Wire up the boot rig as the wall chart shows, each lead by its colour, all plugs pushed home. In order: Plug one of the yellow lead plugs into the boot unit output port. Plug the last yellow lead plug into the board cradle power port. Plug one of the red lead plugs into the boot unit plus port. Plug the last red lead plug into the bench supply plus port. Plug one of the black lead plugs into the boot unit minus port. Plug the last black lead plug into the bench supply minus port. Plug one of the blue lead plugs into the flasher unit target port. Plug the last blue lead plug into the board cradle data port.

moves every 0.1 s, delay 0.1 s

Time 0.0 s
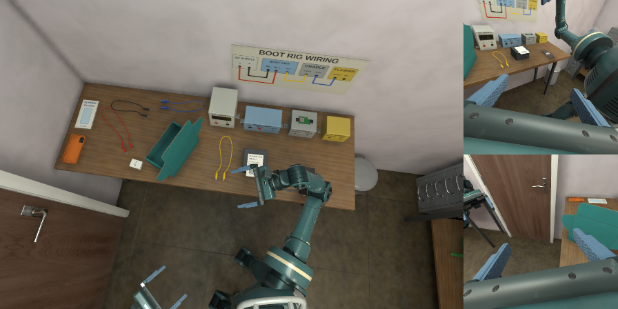C572 R505728294411543488481486597110e592769303 L454755220570533563566504425110e425794137

hold
R500498500 L500498500
R500493500e500493500 L500493500e500493500
R500486500e499487500 L500486500e500485500
R500479500e500480500 L500480500e500480500
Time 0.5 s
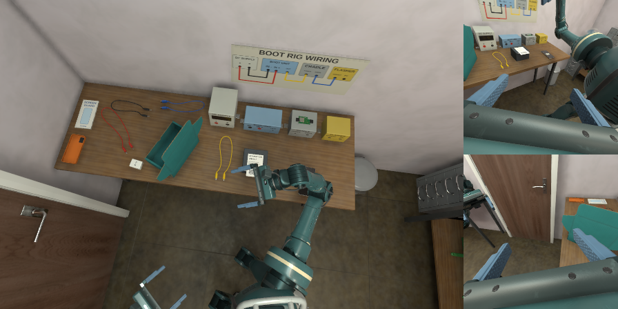C572 R505726294411543488481487597110e593767303 L454752220570533563566504425110e425793137

R500475500e504473498 L500475500e499477501
R500475500e504473498 L500475500e499476502
R500478500e502476499 L500477500e500478501
R500479500e499479500 L500479500e500479500
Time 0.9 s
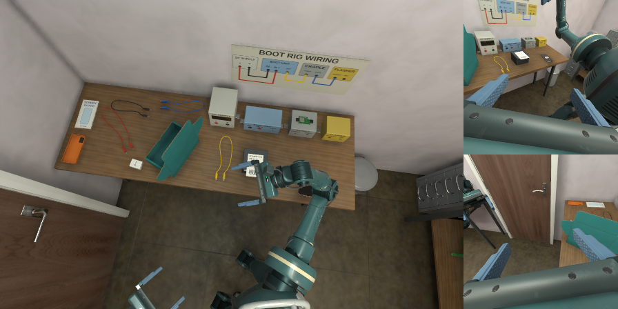C572 R505716294411543488481487597110e594756302 L454742220570533563566504425110e424783138

R500480500e499480501 L500480500e500480499
R500480500e499481500 L500481500e500480499
R500480500e500479500 L500480500e500480500
R500481500e499481500 L500481500e500481500
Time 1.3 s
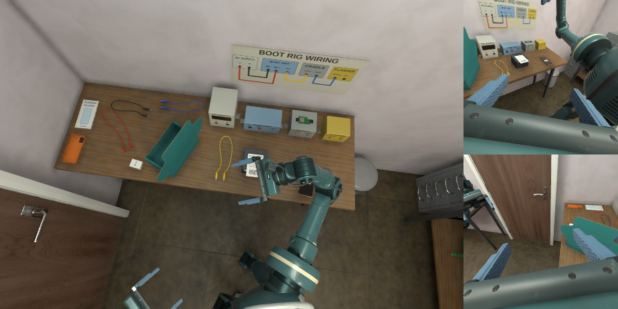C572 R505707294411543488481487597110e594747302 L454733220570533563566504425110e424774138

R500482500e499482500 L500482500e500482500
R500482500e500482500 L500482500e500482500
R500482500e500482500 L500482500e500482500
R500485500e496488502 L500485500e501484498
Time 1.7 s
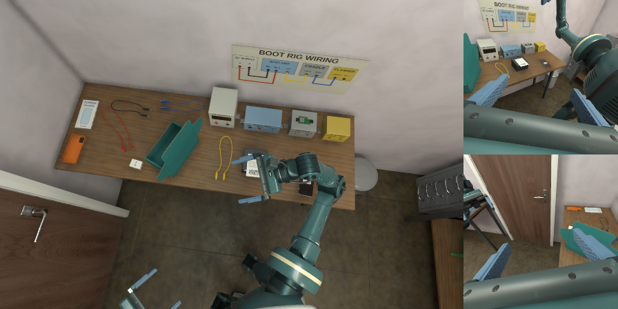C572 R505699294411543488481487597110e594739302 L454725220570533563566504425110e424766138

R500492500e494496503 L500493500e502490497
hold
L500500500
hold
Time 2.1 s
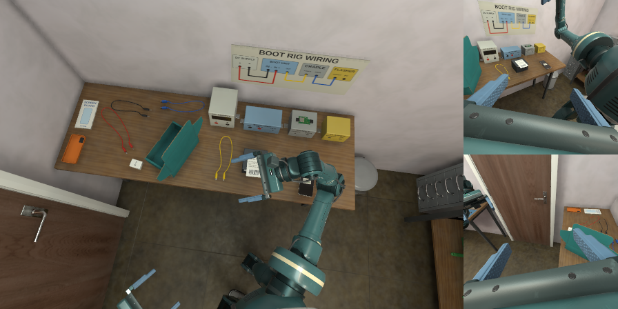C572 R505696294411543488481486597110e592736303 L454722220570533563566504425110e425761137

hold
R500502498500499500460 L499499499499499500460
R497511489501497498460 L496501493496494502460
R493522479502494497460 L493503487493488504460
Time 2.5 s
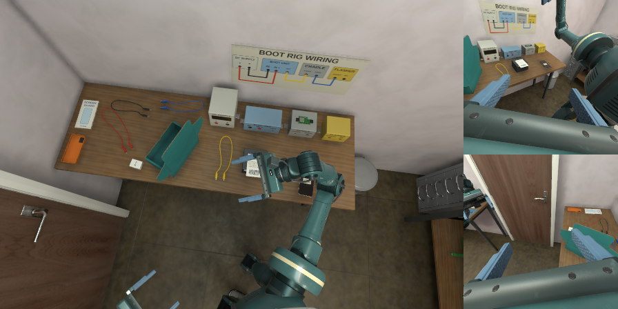C572 R505697294411543487480486597100e592736303 L454722219569534564567503426100e425761137

R491532469503490496460 L491503483491485504460
R490538464503488495460 L490503483491484504460
R489542461503487494460 L491503483491485504460
R487545460504487493462 L491503482491485504462
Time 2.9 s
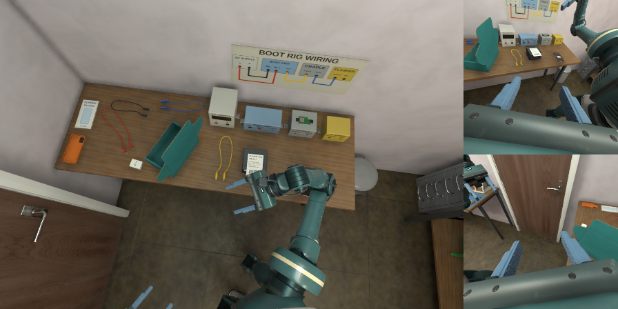C572 R501711280417550477465484592064e588744304 L450724212551546572582499443064e424756125

R482547465504485493500 L490503482491485504500
R477545473504485493500 L491503482491486504500
R478536482503488494500e511474500 L492502486492488503500
R482527488502491496500e499484503 L494502489494491502500
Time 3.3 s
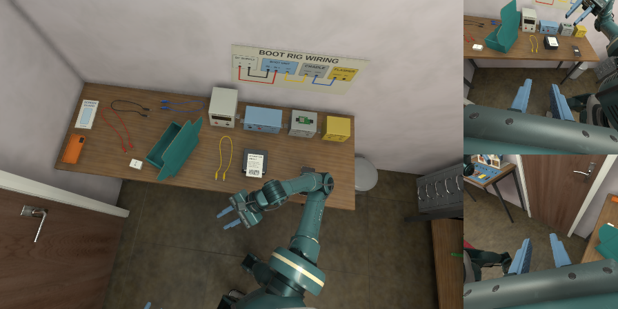C572 R492731265429560463444484581031e586747304 L446725205532559574592498462031e424750115

R483523490502493497500e479505507 L496502491495493502500
R482522489502493497500e467519509 L495502491495493502500
R478530481502491496500 L493502487494490503500
R473538471503489495500 L492502483492487504500
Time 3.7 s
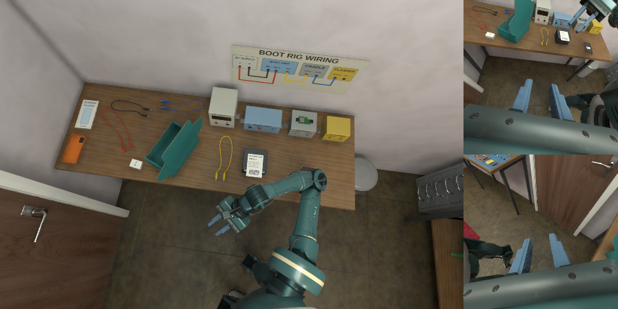C572 R485741260437564457434484573031e580746307 L443726200521565573596498474031e425746111

R473541464504489494500 L494501488494491503500
R477540461504489494500 L497501496498497501500
R482540458503489495500
R486540456503490495500 L500500500
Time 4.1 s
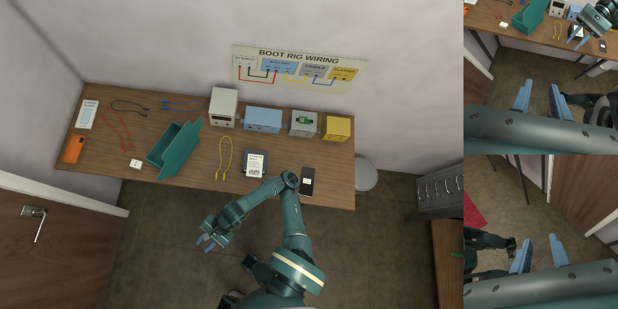C572 R474759243451572450421487559031e557758307 L441727196511571570599500484031e426742107

R493540454503490495500
R498540453503489495500
R504539454503489495500
R509539455503489495500
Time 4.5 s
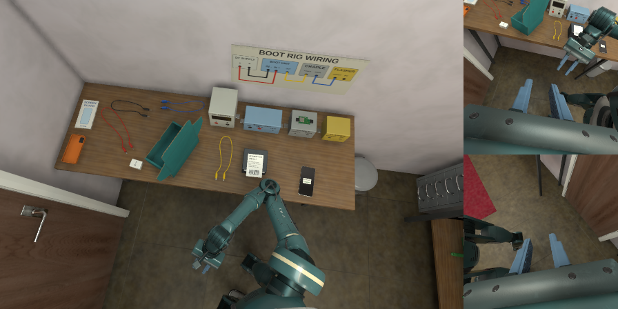C572 R472776223465577447411491545031e539768301 L441726196511571570599500484031e426742107

R514538457503490495500
R517535461503490495500
R516532467503490496500
R512529472502491496500
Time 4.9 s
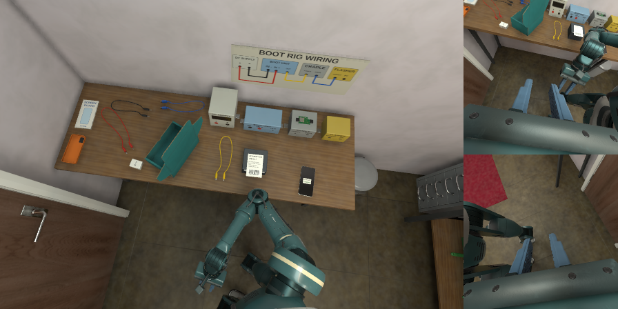C572 R478792205479581446405496530031e530777292 L441726196511571570599500484031e426742107

R505526476502492496500
R498522480502493497500
R497513489501496498500
R499504497
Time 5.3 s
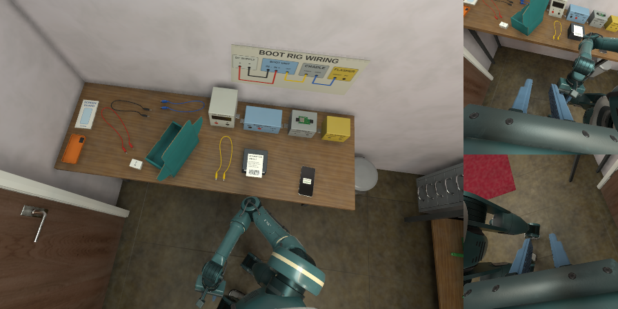C572 R480802195489584447402500519031e524782285 L441726196511571570599500484031e426742107

hold
hold
hold
B502501496
R500500500 B506502489
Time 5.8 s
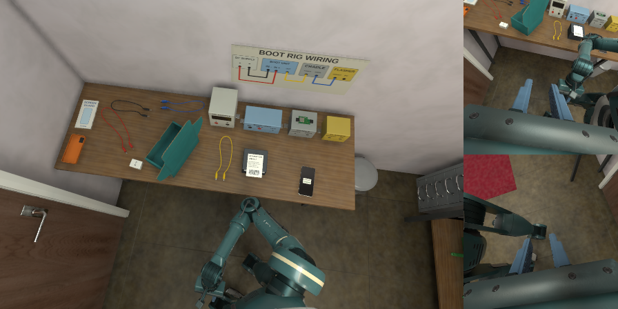C572 R480803195490584447402500519031e524782284 L441726196511570570599500484031e426742107

B511503480
B516504470
B520505462
B525506454
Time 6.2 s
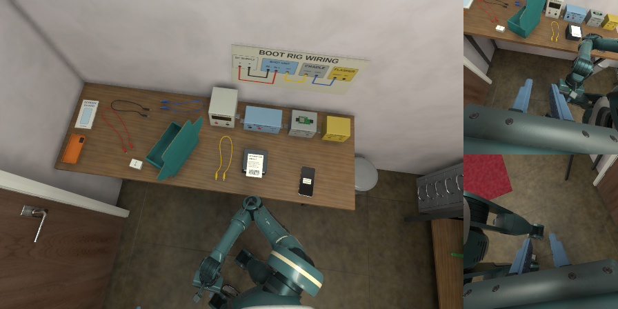C572 R476803201486584447403500526031e526782286 L437726205516570569597500477031e418742115

B529507448
B532508441
B535508435
B538508430
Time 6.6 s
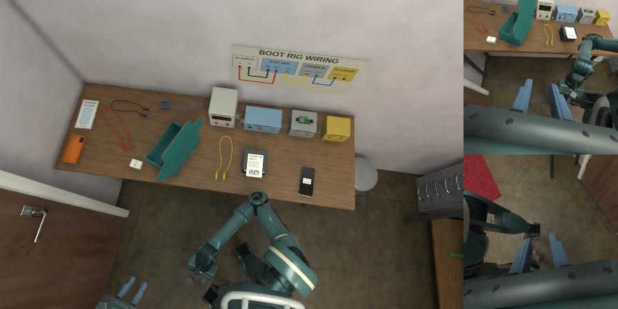C572 R468803215477584450409500542031e531782291 L431727226527570565592500461031e397742138

B541508425
B542509422
B543509420
B544510418
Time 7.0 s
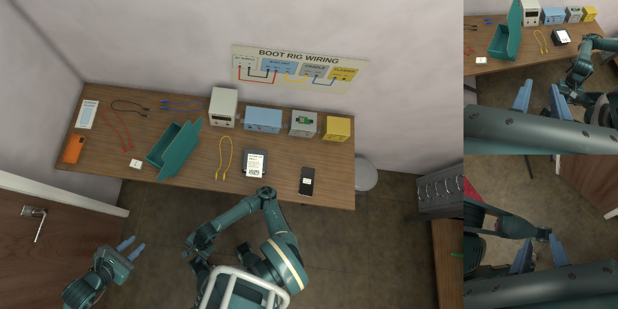C572 R461803237467584457421500561031e539782296 L427727256542571557581500441031e376742177

B545510418
B544509419
B543509420
B542509422
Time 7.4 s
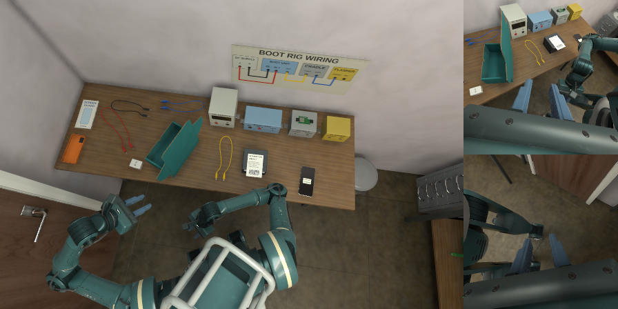C572 R460803262457584466438500579031e550782300 L432727288555570545564500423031e362742225

B540509427
B537508431
B534508437
B531507442
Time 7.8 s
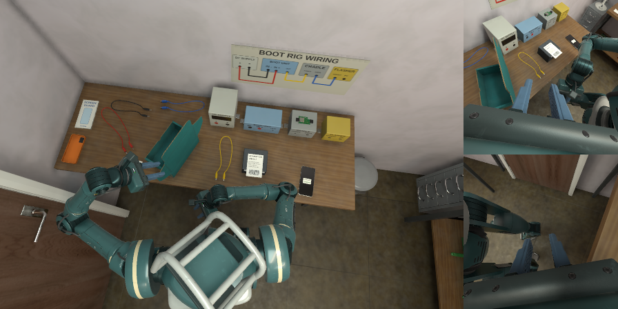C572 R464803283451584476457500590031e561782301 L442727315563571532546500411031e361742270

B528506449
B523506457
B519505464
B514504472
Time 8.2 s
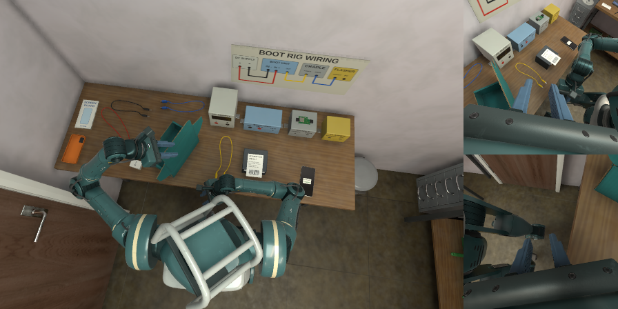C572 R469803297448584484471500596031e568782300 L452727332567571523532500405031e366742301

B510503481
B505502490
hold
hold
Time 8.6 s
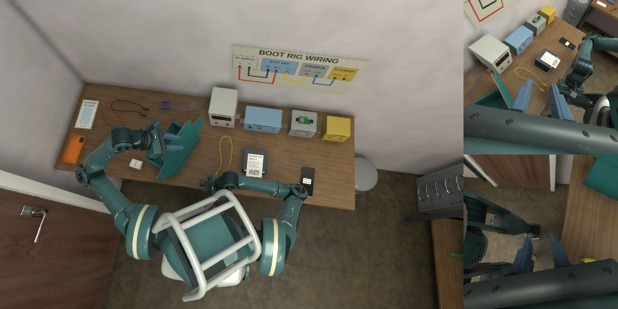C572 R471803301447584487476500597031e571782299 L456727337568571519527500404031e369742313

hold
hold
hold
hold
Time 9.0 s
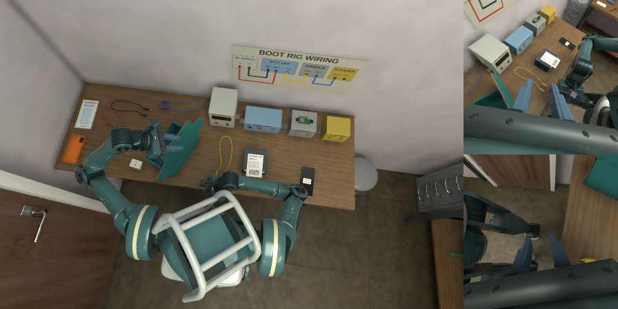C572 R471803301447584487475500597031e570782299 L456726337568570520527500404031e369742312

R503503513500490500494
R506505526500480500500
R507505533500475500500
R508506533500474500500
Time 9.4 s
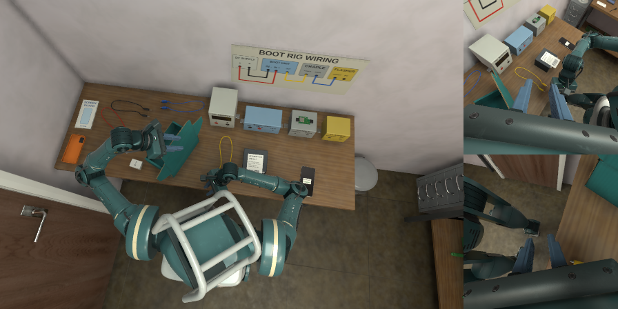C572 R473804308451584477457500590025e570780301 L456726337568571520527500404031e369742313

R508506533500474500500
R508506533500473500500
R508506531501474500500
R509507530501474500500
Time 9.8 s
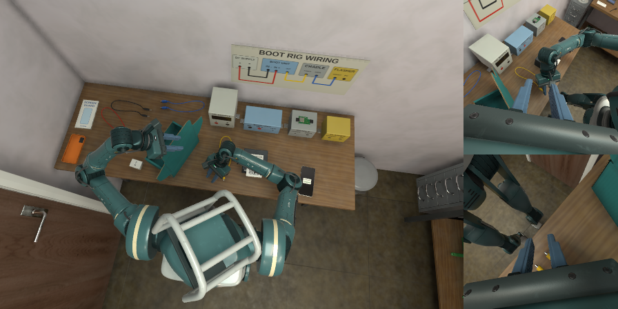C572 R476807323464584460426500567025e563774309 L456726337568571520528500404031e369742313

R508508526501474500500
R507509522501474500500
R508513518501474500500
R507516515501475500500
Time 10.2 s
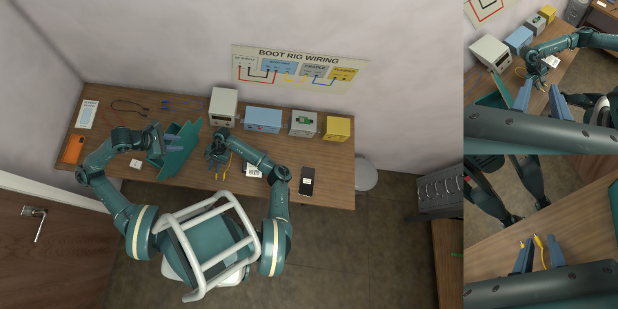C572 R479811334482585451406499533025e552768316 L456726337568571520527500404031e369742313

R505519507501478500500e479490507
R503519499501483500500e487494504
R502512497501490500500
hold
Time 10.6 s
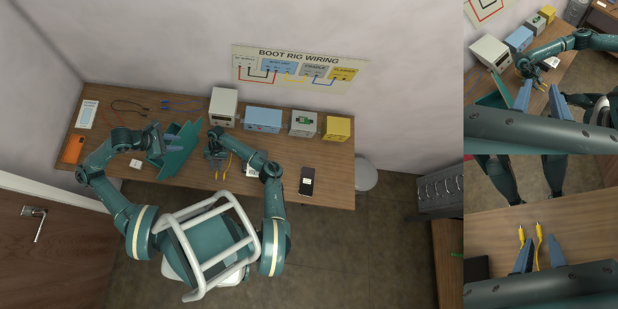C572 R481819336497585448400500504025e543764319 L456726337568571520527500404031e369743313

hold
hold
R501508493500503499500
R501516487501505499500
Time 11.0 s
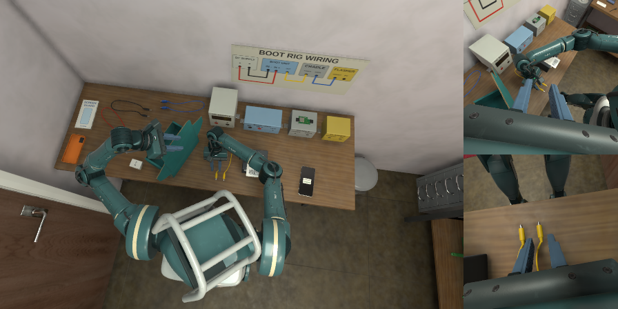C572 R481820336498586448400500503025e542764319 L456726337568570520527500404031e369743313

R501517489501504499500
R501515493
R500512497
R500509499
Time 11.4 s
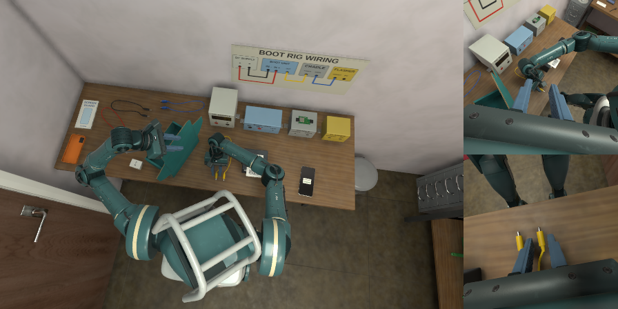C572 R482827331497586449400501508025e545768317 L456726337568570520527500404031e369743313

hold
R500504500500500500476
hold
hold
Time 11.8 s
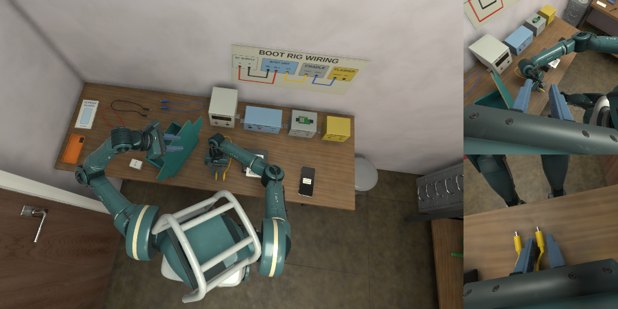C572 R481827331496586449400500508017e545769316 L456726337568570520527500404031e369743313

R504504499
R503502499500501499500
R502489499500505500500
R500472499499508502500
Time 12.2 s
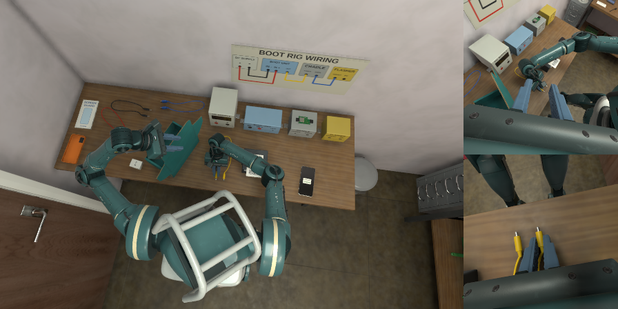C572 R482827331495586449400500509011e545769316 L456727337568570520527500404031e369743313

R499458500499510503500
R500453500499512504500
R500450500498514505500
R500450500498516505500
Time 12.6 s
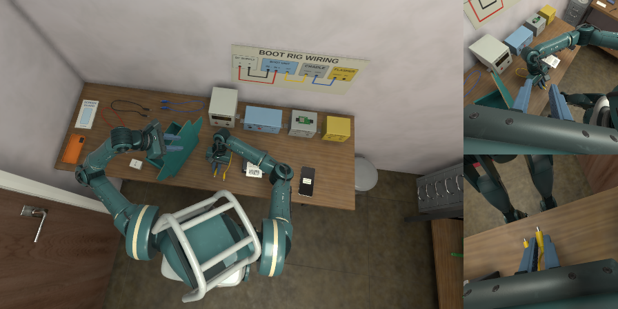C572 R482809331482585450404495526012e553765317 L456726337568570520527500404031e369743313

R500449500498517505500
R501448500498516506500
R502447500498516506500
R502447500498516505500
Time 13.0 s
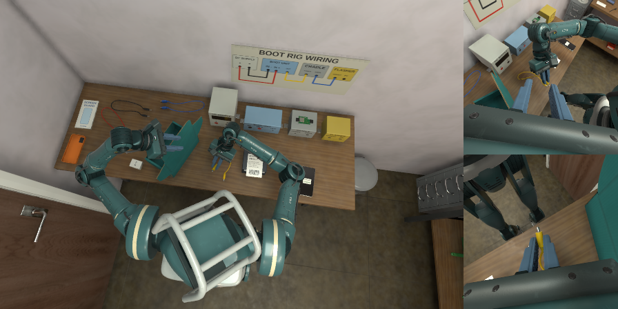C572 R482786331463581455414488549011e563760316 L456726337568570520527500404031e369743313

R501447501499515505500
R501448501499515505500
R502447501498515505500
R503447501498515505500
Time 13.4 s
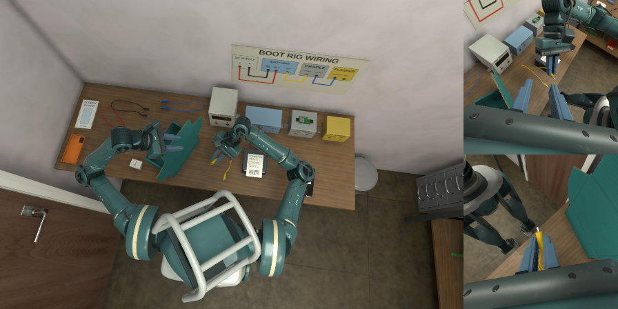C572 R483763331448577464429484568011e570752316 L456726337568570520527500404031e369743313

R503447501499515505500
R502447501499515505500
R502447501498515505500
R503446501498516506500
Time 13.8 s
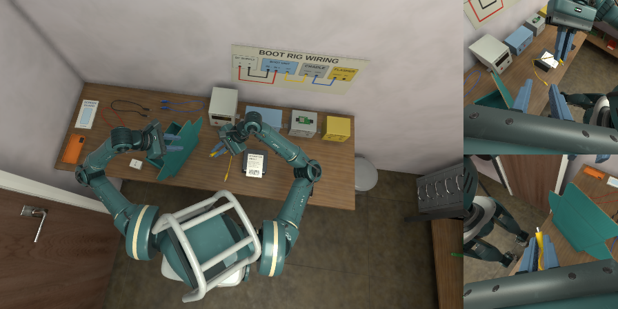C572 R484740332435572476447481583011e575743315 L456726337568570520527500404031e369743313

R507448503499516506500
R511450504499517506500
R517454506499517506500
R524459507499517505500
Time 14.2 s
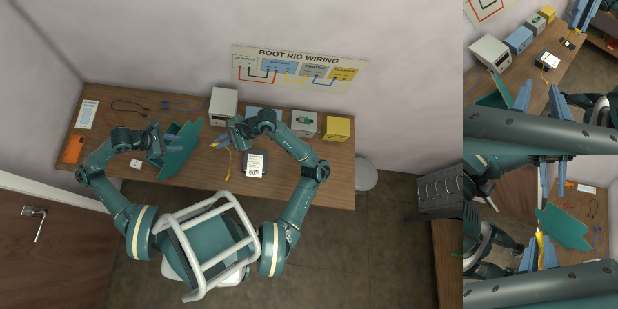C572 R488718333425566492472479594011e579733314 L456726337568570520527500404031e369743313

R531465510498517505500
R537470512498517506500
R543477514498517506500
R547483515499516505500
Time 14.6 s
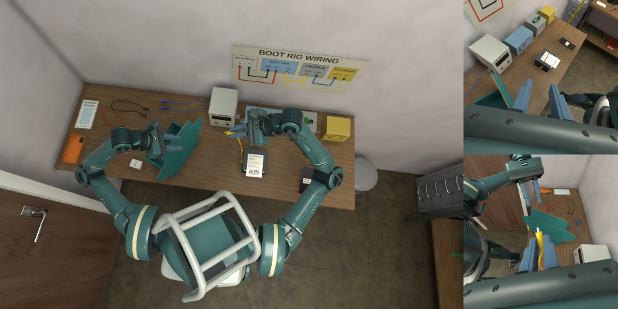C572 R502703338420559510498481598011e587727307 L456726337568570520527500404031e369743313

R549487515499516505500
R550488515499516505500
R550489516499515505500
R550489516498515505500
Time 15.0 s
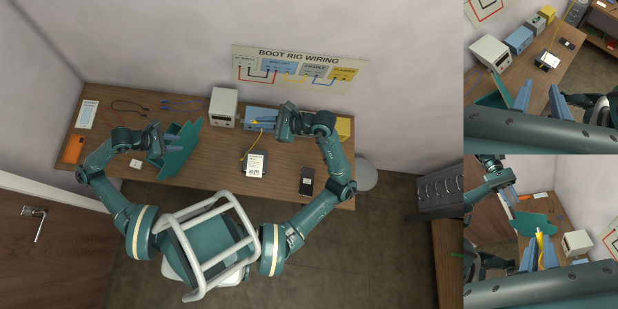C572 R523697345420553528523483596011e598727297 L456726337568570520527500404031e369743313

R551490516498516505500
R551489515499516504500
R551489515499516504500
R550489515499515505500
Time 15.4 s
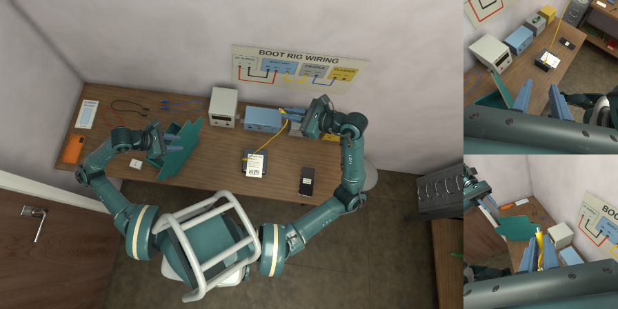C572 R546692352425549545546488588011e604728289 L456726337568570520527500404031e369743313

R550490515499515505500
R549491515498515504500
R545491513498514504500
R540492512499513504500
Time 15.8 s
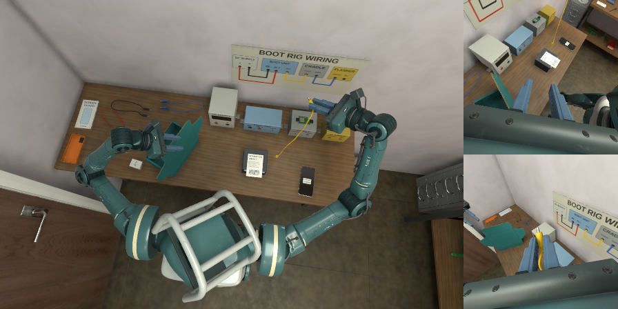C572 R567688359434545560565494576011e607726284 L456726337568570520527500404031e369743313

R534493510500511503500
R529494508500509503500
R523495507499507502500
R517496505499505501500
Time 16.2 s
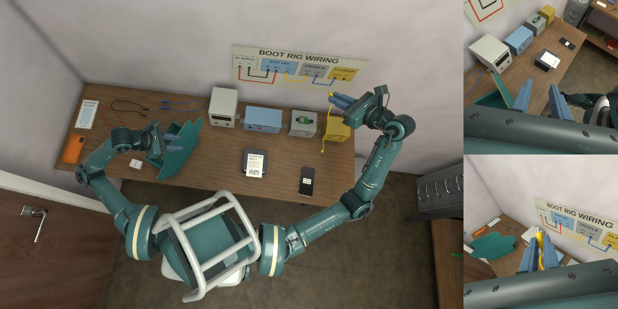C572 R582685363442542569576498565011e607724282 L456726337568570520527500404031e369743313

R509498503500503501500
hold
hold
hold
